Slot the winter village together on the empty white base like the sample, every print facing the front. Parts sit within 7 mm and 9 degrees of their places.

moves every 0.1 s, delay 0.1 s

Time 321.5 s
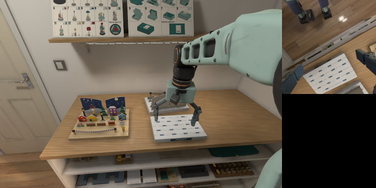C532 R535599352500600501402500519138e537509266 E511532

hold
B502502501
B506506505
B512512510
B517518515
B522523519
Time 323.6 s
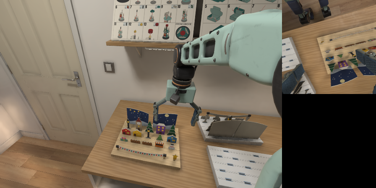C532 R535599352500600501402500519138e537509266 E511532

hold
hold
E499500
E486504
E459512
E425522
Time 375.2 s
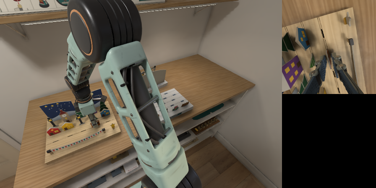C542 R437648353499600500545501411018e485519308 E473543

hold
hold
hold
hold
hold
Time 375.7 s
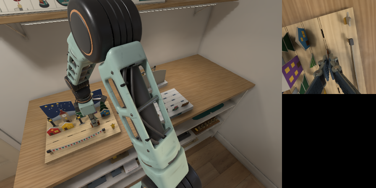C542 R437648353499600500545501411002e485519308 E473543

R500496500
R500490500
R500482500
R502478500
R509481502
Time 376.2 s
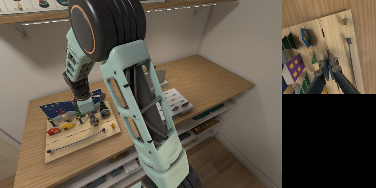C542 R437642353499600501545501411002e487518307 E473543

R518487505
R529493509
R537497511
R543499513
R549499514
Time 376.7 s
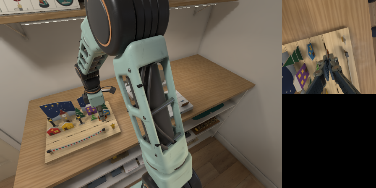C542 R453637357499600500545501411002e497513303 E473543

R551499514
R551499514
R550499515
R551499515e512498499
R550499515
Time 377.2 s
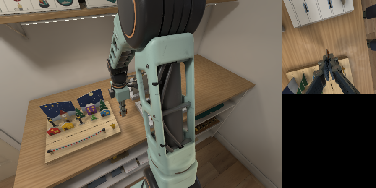C542 R481637365499600500545501411002e506511302 E473543

R551499514
R550499514
R550499514500499499500
R550499515
R550499515
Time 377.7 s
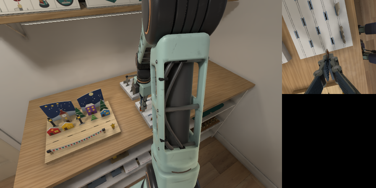C542 R506636372499600500546500411002e512511304 E473543

R547499514
R543500513
R536502511
R527505508
R516507505
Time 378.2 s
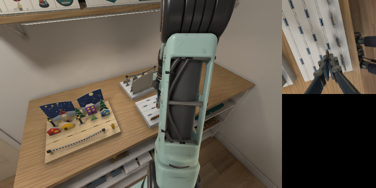C542 R528637379500600500546500411002e519513309 E473543

R507508502
hold
R501502500
hold
hold
R500501500
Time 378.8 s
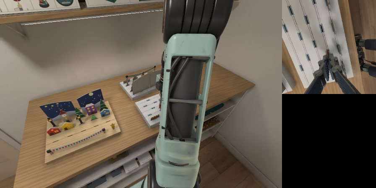C542 R532639380500600500546500411002e520514312 E473543

R500502500
R500504500
R500506500
R500509500
R499512499
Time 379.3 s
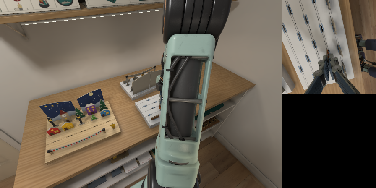C542 R532641380500600500546500411002e520515313 E473543

R499512499
R500510500
R500505500
hold
R500500500
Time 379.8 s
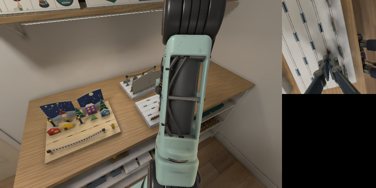C542 R532646380500600500546500411002e521517316 E473543

hold
R500500500500500500512
hold
hold
hold
R500499500
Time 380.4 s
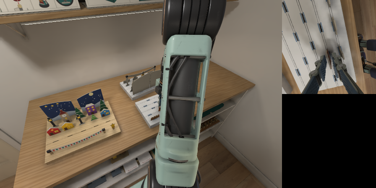C542 R532646380500600500546500411018e521516316 E473543

R500495500
R500489500
R500481500
R499474500
R492476498
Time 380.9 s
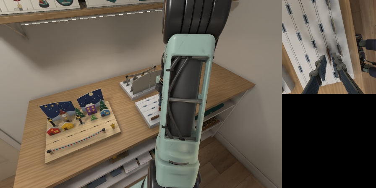C542 R531638380500600500546500411018e520514311 E473543

R482483496
R469490494
R460494492
R451496489
R447496488
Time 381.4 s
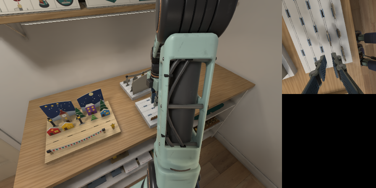C542 R514632376500600500546500411018e515511304 E473543

R446496488
R446495489
R444495489
R444495489500501501500
R445496488
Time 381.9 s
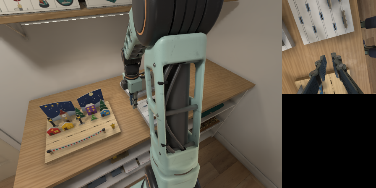C542 R484630370500600501545501411018e508510301 E473543

R447496488
R446496489
R445496489
R445495488e479505502
R445495488
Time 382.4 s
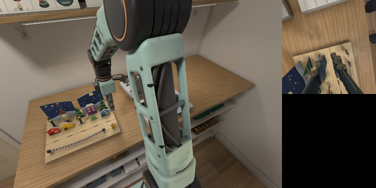C542 R457628364500600500545500411018e501512302 E473543

R445496489
R445496489
R448496489
R452496490
R461499492
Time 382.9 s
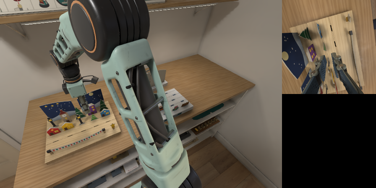C542 R426625357500600500545500411018e486518305 E473543

R469502493
R481506496
R490508498
R497506500
hold
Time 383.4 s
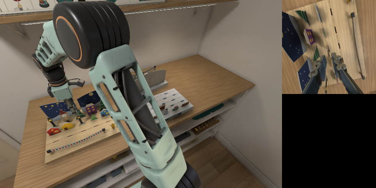C542 R416628355499600500545501411018e480521307 E473543

hold
hold
R500504501
R500509501500501500500
R501515501
R500519500
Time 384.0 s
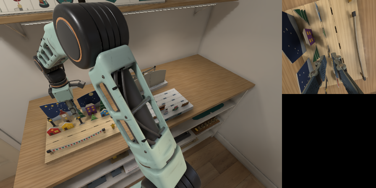C542 R416630355499600500545501411018e480522308 E473543

R500517500
R500512500
R500506500
R500503500
hold
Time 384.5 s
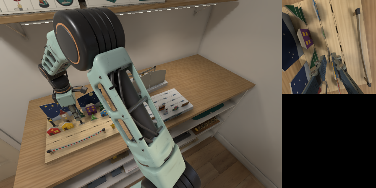C542 R416637356499600500544501410018e478524310 E473543

hold
R500500500500500500482
hold
hold
hold
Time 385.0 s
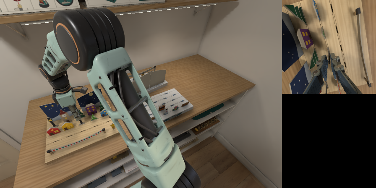C542 R416637356499600500544501410004e478524310 E473543

R500499500
R500495500
R500490500
R500482500
R502477499
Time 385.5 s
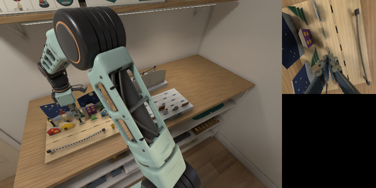C542 R416633356499600500544501410002e479522308 E473543

R510481497
R520488495
R530494496
R539497499
R547499505
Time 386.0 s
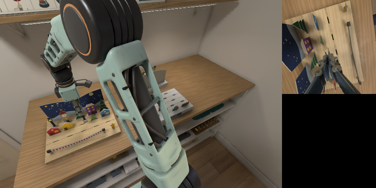C542 R426627354499600501545501411002e486517304 E473543

R551499509
R552499512
R552499514
R551500515500499499500
R552500516
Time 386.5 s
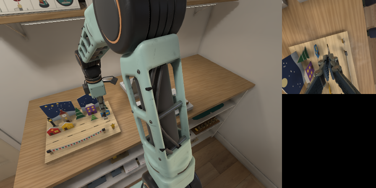C542 R454626360499600501545501411002e499511300 E473543

R550499516
R551499517
R551499518
R551499518500499499500
R551499518
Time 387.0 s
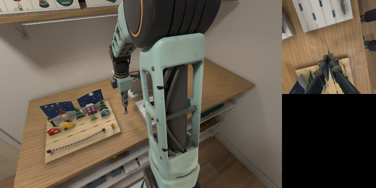C542 R482626369499600500546501411002e507509299 E473543

R550499518
R550500518
R550500518
R550499519
R551499519
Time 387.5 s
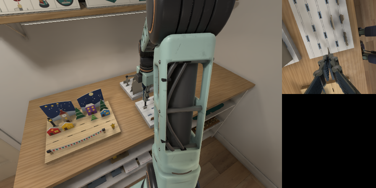C542 R509626379500600500546501411002e514510303 E473543

R550499519
R550499518
R551499518e510508517
R550500518
R550500519
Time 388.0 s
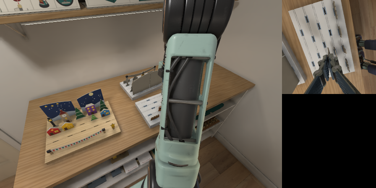C542 R539625390500600500546500411002e522515313 E473543

R550499517
R548499516
R544500514
R537502512
R528505509
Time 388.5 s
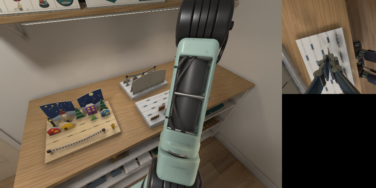C542 R562625397500600500546500411002e530521321 E473543

R516508505
R508509502
R502505501
R500502500
hold
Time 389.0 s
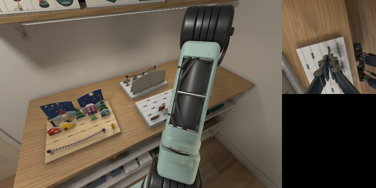C542 R569628399500600500546500411002e534525325 E473543

R500500500
hold
R500501500
R501503499
R501505499
R500507499
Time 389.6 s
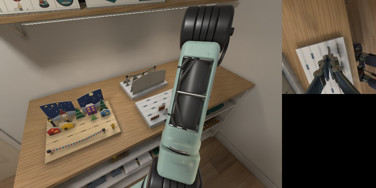C542 R569629399500600500546500411002e534525326 E473543

R500510500
R500511500
R500511500
R500510500
R500506500
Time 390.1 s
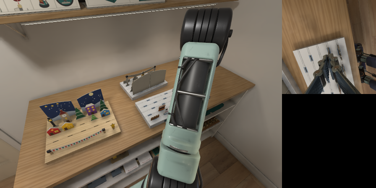C542 R569635399500600500546500411002e534526327 E473543

R500502500
hold
hold
R500500500500500500512
hold
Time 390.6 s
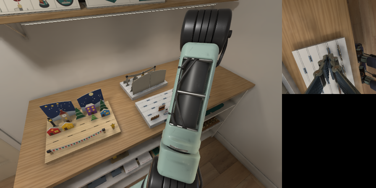C542 R569635399500600500546500411002e535526327 E473543

hold
hold
hold
hold
R500497500
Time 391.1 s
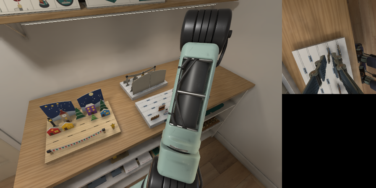C542 R569635399500600500546500411018e535526327 E473543

R500492500
R500485500
R500477500
R496476499
R488481497
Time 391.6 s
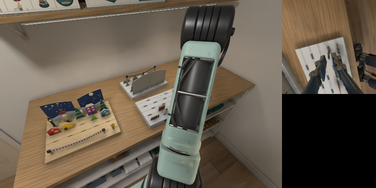C542 R569628399500600501546500411018e534525325 E473543

R477490494
R467497491
R458502489
R450504487
R446504486
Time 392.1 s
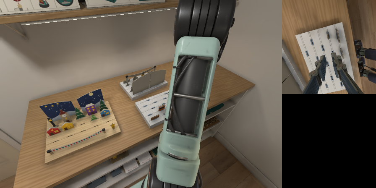C542 R549625394500600501546501411018e525518317 E473543

R446504486499500500500
R446504486
R445504486
R447503486
R446504486
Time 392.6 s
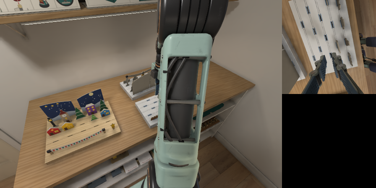C542 R523627387501600500546500411018e518514311 E473543

R446504486
R446504485
R445504485e482499494
R446504486500501501500
R446504487
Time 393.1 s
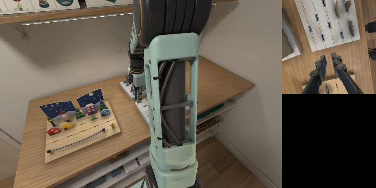C542 R493629379501600500546500411018e509512306 E473543

R446504486
R446504486
R446504486
R446504486500501501500
R445504485
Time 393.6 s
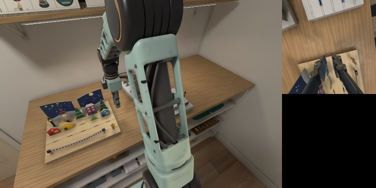C542 R463631371500600500545500411018e500514306 E473543

R448504487
R449504487
R454505488
R464506490
R475508494
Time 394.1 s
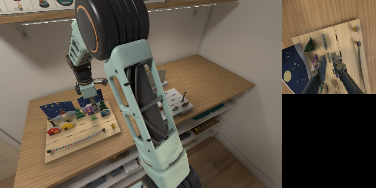C542 R435634364500600500544500410018e487519309 E473543

R487510497
R495508499
R498504500
hold
R500500500
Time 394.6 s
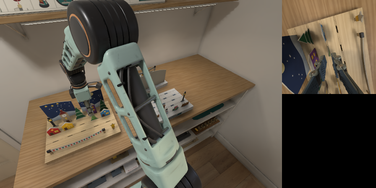C542 R431637363499600500545501410018e484521310 E473543

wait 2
R501504500
R501508500
R501514500
R500519500
R500517500
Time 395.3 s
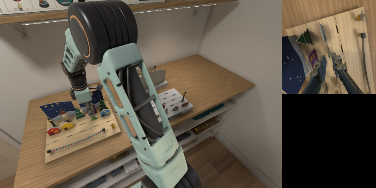C542 R431640363499600500545501410018e483522311 E473543

R500511500
R500506500
R500503500
hold
hold
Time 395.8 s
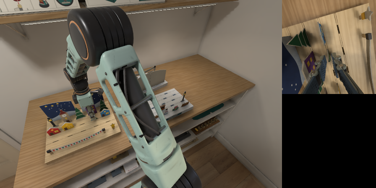C542 R432646363499600500545501410018e482524313 E473543

R500499500500500500482
hold
hold
hold
hold
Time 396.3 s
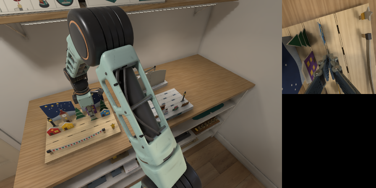C542 R432646363499600500545501410002e482523313 E473543

hold
hold
R500496500
R500490500
R500482500
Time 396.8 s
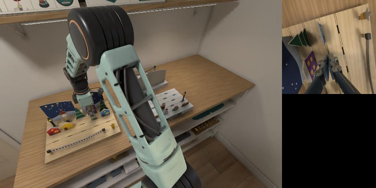C542 R432644363499600500545501410002e482523312 E473543

R502478499
R509481496
R518487493
R529493494
R539497497
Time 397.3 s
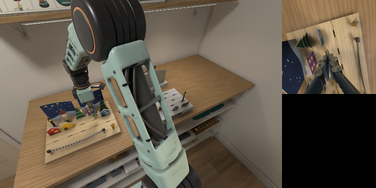C542 R439635361499600501545501410002e489517307 E473543

R546498502
R551498506
R551499509
R552499511
R551498513e514496496
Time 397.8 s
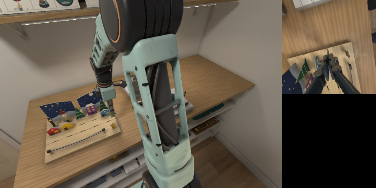C542 R463635364499600500545501410002e499513303 E473543

R552498514
R550499515
R551499516
R550499516500499499500
R551498516
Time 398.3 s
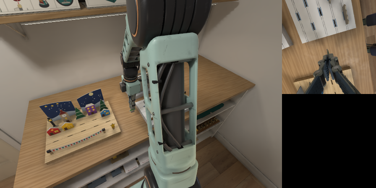C542 R494634372499600500545500411002e509511304 E473543

R550499516
R550499516
R551499516
R550498515500499499500
R550498516
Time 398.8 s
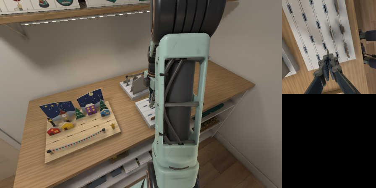C542 R518633380499600500546500411002e515512308 E473543

R550499515
R548500514
R545501513
R537505510
R528508507
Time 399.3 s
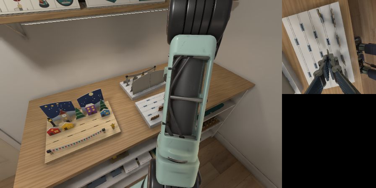C542 R546634388500600499546500411002e524517317 E473543

R517510504
R508509502
R502506501
hold
hold
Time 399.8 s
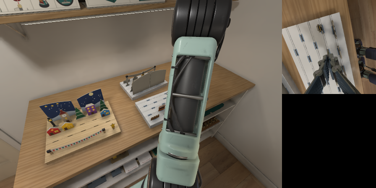C542 R551637389501600500546500411002e527519320 E473543

hold
R499501500
R498503500
R499505500
R500506500
R500509500
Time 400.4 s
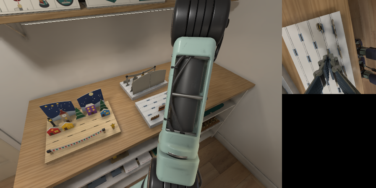C542 R550639389501600500546499411002e527520320 E473543

R500511500
R500511500
R500510500
R500506500
hold
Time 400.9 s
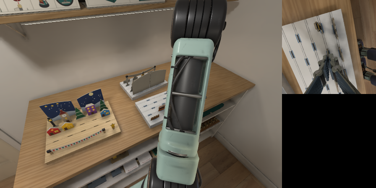C542 R550644389500600500546500411002e527521323 E473543

hold
hold
hold
hold
R500501499500500500512
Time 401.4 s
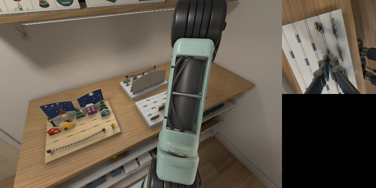C542 R550644389500600500546500411002e527521323 E473543

hold
hold
hold
R500498501
R500494501
